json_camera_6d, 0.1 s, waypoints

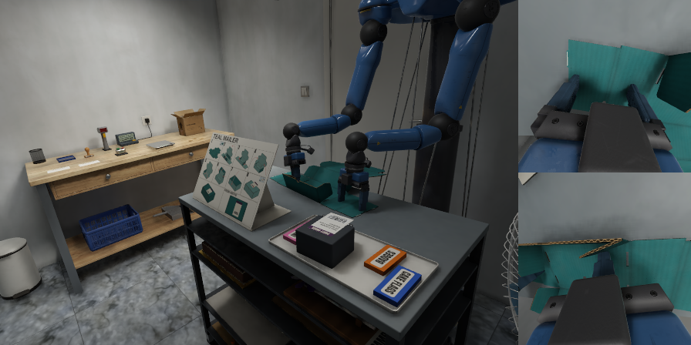R 163 41 1272, 10 99 -4, -50 8 86, 0. L 339 110 1071, 1 96 28, -51 -24 83, 90. Base. Camera 500, -9 -94 -33
{"right": {"position": [0.163, 0.041, 1.272], "rotation": [-0.861, 0.066, -0.504, -0.499, 0.081, 0.863], "gripper": 0.000}, "left": {"position": [0.339, 0.110, 1.071], "rotation": [-0.863, 0.151, -0.482, -0.506, -0.240, 0.829], "gripper": 0.090}, "base": [0.000, 0.000, 0.000]}

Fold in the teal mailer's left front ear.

{"right": {"position": [0.199, 0.028, 1.303], "rotation": [-0.867, 0.140, -0.479, -0.466, 0.112, 0.877], "gripper": 0.000}, "left": {"position": [0.340, 0.125, 1.076], "rotation": [-0.863, 0.149, -0.483, -0.506, -0.242, 0.828], "gripper": 0.090}, "base": [0.000, 0.000, 0.000]}
